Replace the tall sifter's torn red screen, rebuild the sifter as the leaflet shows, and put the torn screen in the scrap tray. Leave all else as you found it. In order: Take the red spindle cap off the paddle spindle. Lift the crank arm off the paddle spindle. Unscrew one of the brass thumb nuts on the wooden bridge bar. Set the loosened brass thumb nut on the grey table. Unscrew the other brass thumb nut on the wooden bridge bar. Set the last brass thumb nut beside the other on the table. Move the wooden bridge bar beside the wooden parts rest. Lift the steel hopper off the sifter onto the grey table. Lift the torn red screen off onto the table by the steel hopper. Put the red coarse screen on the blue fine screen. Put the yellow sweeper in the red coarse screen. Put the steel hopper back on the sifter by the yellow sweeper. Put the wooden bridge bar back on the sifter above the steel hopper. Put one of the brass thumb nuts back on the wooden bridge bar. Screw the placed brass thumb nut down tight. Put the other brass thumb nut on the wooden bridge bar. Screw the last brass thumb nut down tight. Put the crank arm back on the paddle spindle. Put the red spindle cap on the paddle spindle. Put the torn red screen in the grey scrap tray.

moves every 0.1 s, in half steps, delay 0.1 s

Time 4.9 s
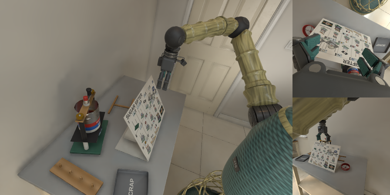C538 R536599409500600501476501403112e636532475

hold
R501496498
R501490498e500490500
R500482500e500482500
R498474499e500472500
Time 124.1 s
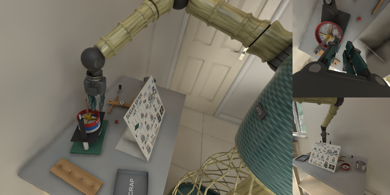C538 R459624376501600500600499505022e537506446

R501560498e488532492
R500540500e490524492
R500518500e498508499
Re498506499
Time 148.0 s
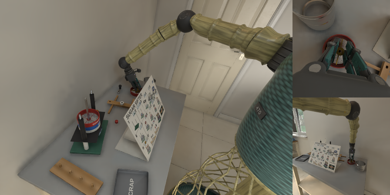C538 R504666491550587502504500400022e563534478

R490434480500476500500e511446504
R481430462500458500500e499442496
R470424439501440498500e485430480
R461420422501428498500e477422469
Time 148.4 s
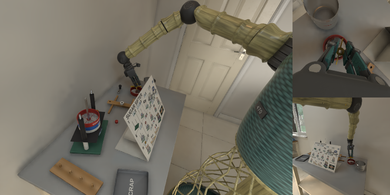C538 R502652486547587513527500404022e565523478

R454418409501422498500e476422465
R452420404500420500500e477422461
R451424401500420500500e478426459
R451428401500422500500e482432460
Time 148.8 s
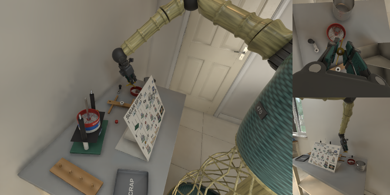C538 R492635467532587538576500435022e560506471

R448430398500422500500e484434459
R446432396500420500500e488438460
R448436396500420500500e492446466
R447438394500420500500e494450466
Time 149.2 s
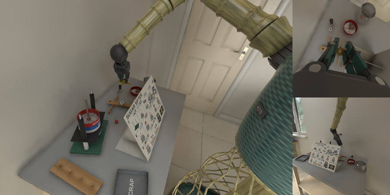C538 R480620445505587550599500490022e556492462

R445442393500420500500e496454469
R446444391499420502500e498460474
R444446389497420501500e499466477
R444452389497420501500e499472478
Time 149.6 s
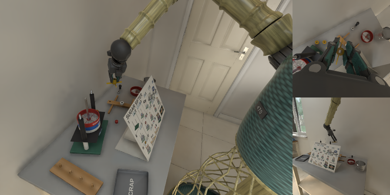C538 R468608422476586544588499548022e555481455

R444456384497420501500e496480480
R442462384499420502500e493488483
R443470386499422502500e487498483
R444480389497424501500e481504481
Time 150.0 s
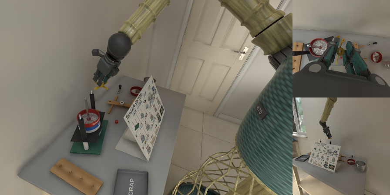C538 R456599397456587524545499589022e553476449

R452492404497434501500e478512482
R460502423497448501500e479518487
R475508449497464501500e484518492
R486508472497480501500e491514497
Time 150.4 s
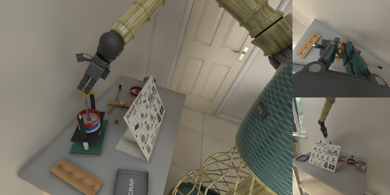C538 R447598377450587502502499600022e548478445

R494504487498492499500
R497500497
R498498499500500500500
hold
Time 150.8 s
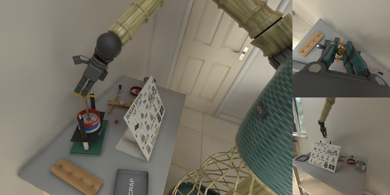C538 R446598375450587498496500600022e547479444

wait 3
R500500500
R499502502
hold
hold
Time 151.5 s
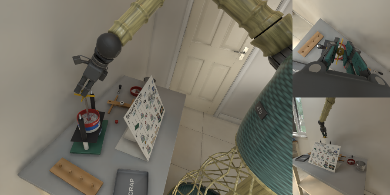C538 R445599375450587498496500600022e547480444

hold
R502500501
R501504503
R501508504
R500510506
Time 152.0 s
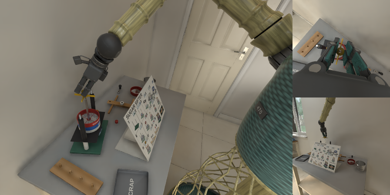C538 R446599375450587498496500600022e547480444

R500508506
R501508504
R500510500
R500512500
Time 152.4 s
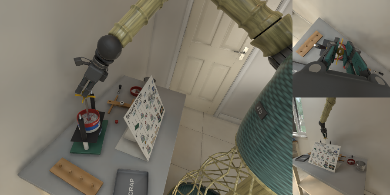C538 R445601377450587498496500600022e547481444

R500512500
R502512501
R500512500e497510503
R500510500e496512505
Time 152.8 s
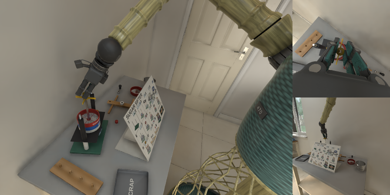C538 R445604377450587498496500600022e546482444

R500510500
R501510498
R501508498
hold
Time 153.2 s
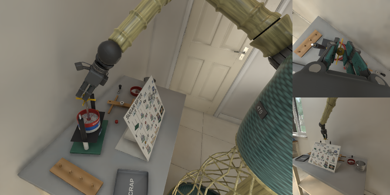C538 R445606377450587498496500600022e545484445

hold
hold
R500512500
R500530500
R500556500e483538501
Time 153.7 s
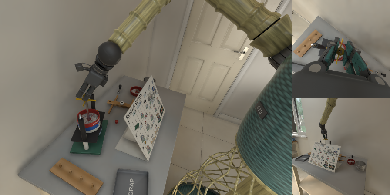C538 R445607377450587498496500600022e544485444

R500574500e477554501
R500588500e473566499
R498586499e475564498
R501574498e480554497
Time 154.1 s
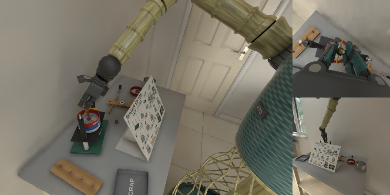C538 R445622377450587498496500600022e540495444

R501554498e485544499
R500536500e491532501
R502528501e494522500
R500514500
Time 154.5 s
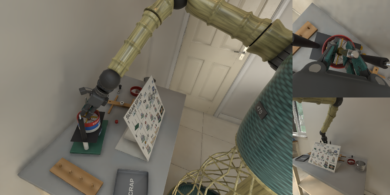C538 R445635377450587498496500600022e536505444

hold
hold
R500502500500500500514
hold
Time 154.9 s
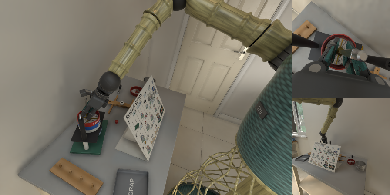C538 R445637377450587498496500600022e536506443

hold
hold
hold
hold
R500488500
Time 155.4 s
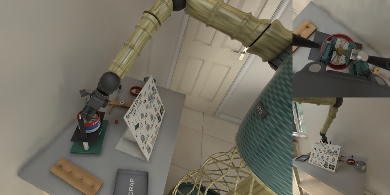C538 R445637377450587498496500600036e536506443

R500474500
R501450498
R503428499e520450504
R501402498e529434508
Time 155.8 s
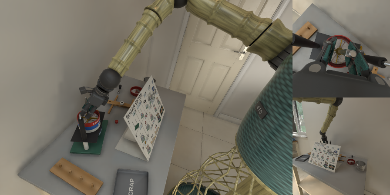C538 R445632377450587498496500600036e537501443

R500390500e533422503
R499388497e534422501
R501404498e531438502
R502428501501502498500
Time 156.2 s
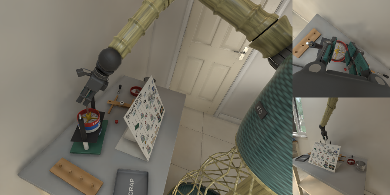C538 R445610377450586498496500600036e544486444

R505450510499504497540
R516472528499510497540
R529490552499516496540e529488527
R543508573501522492540e534496539
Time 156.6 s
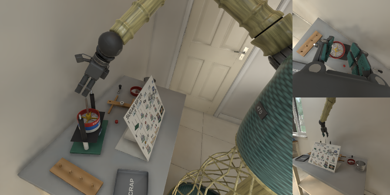C538 R447598380451587500500500600065e549478446

R554522592499528489529e537500546
R559530602499532489500e540504549
R564538606497534489500e544510552
R565542608497536489500e546514553
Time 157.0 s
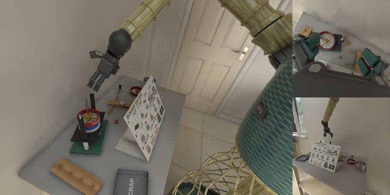C538 R456601395456590507516500599112e558478456

R565544608497536489500e546518553
R563544608496534488500e544520551
R564546606496534488500e548522552
R562546605496534488500e547526549
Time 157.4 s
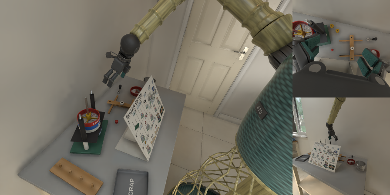C538 R472611422468593515544501590112e568482468

R564548606496534488500e547530547
R564548606493534489500e553530549
R563548603492534491500e556534548
R563548603492534491500e556534546
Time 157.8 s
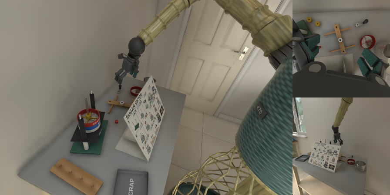C538 R486621445479596517565501576112e580488479

R564548606492536491500e557538544
R563548603492536493500e559540543
R561548602492534493500e557540538
R561548602492534493500e558540536
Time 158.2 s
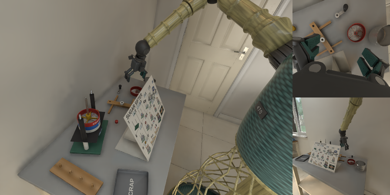C538 R500632467489598515583501556112e593496489

R561548602491534495500e558542534
R561548601491532495500e557546532
R563550601491534495500e556544527
R561548601491534497500e553544524
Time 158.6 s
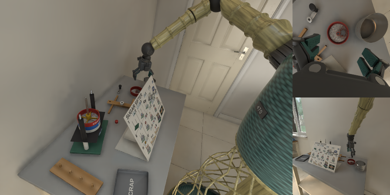C538 R513642490497600509594500533112e605506496

R555544594490530499500e550544521
R547536579492526499500e541538516
R540530564494522498500e530528510
R528520543498516499500
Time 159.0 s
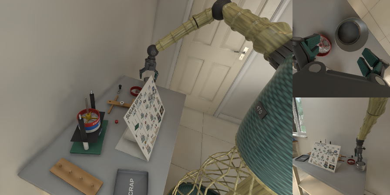C538 R525652510499600502599500511112e616515501

R515510524500508500500
R506502508
hold
R499496496500500500500
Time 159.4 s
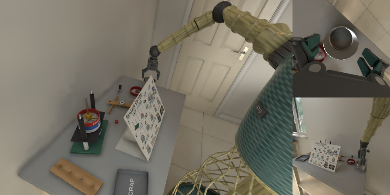C538 R529655517500600500600500503112e619518502

hold
hold
hold
hold
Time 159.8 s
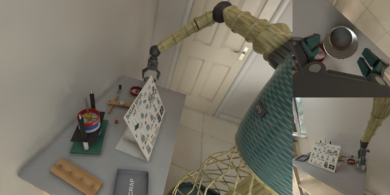C538 R529655517500600500600500503112e619518502

R501500498
R501500498
hold
hold
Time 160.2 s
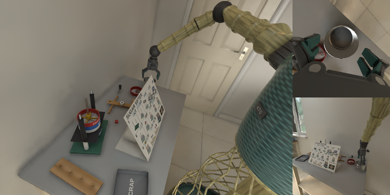C538 R529655516500600500600500503112e619518502

R500512500
R498524499
R496540499
R496548499
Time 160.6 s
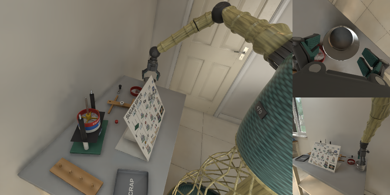C538 R529657517500600500600500503112e617519501

R497542497
R499528497e490516499
R501514498e496514501
hold
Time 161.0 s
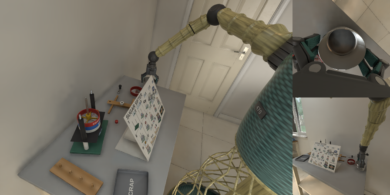C538 R528667517500600500600500503112e612523501

hold
R499496497500500500488
hold
hold
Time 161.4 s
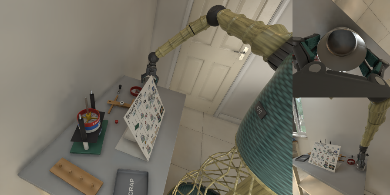C538 R529668517500600500600500503111e611524501

hold
hold
R500498500
R500498500502500501490
hold
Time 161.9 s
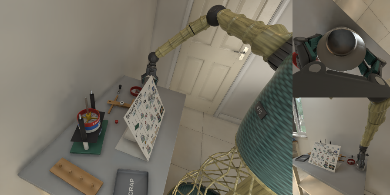C538 R528668517500600499600500503106e611524501

hold
hold
hold
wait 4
R501488498
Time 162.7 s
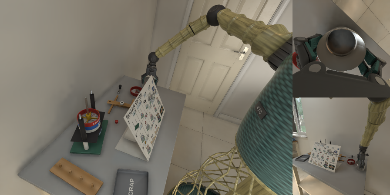C538 R528668517500600500600500503106e611523501

R501474498
R495456490
R489442477
R473430453e507468498
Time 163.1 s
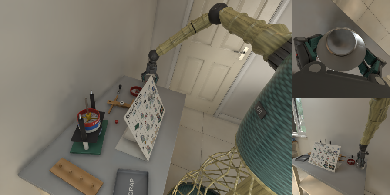C538 R528661516499600500600501503106e614521501

R463424433
R452422417
R448424409e473454485
R444424401e466458482
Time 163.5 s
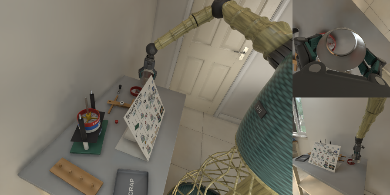C538 R519646501499600501600501503106e613512499

R444428401e460460480
R442432401e453460476
R442436401498498499500
R444440401
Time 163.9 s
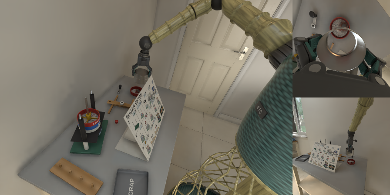C538 R507630480500600501600500503106e605502495

R444440403e446460467
R441440400e444464465
R442442396e440464459
R442444394e437464454
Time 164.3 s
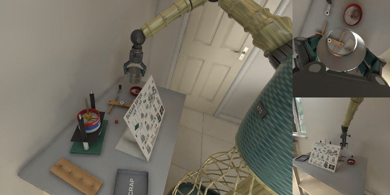C538 R495618459500600500600500503106e592493487

R441444394e438466452
R440448396
R440452396
R439454393e437478443
